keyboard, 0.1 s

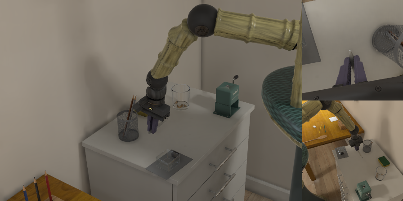R -38 918 1439, -13 99 8, -80 -15 58, 9. Camera 986, -2 48 88, 100 5 0

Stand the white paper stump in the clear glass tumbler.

> d5 r13 w12 k2 e1 j2 x2
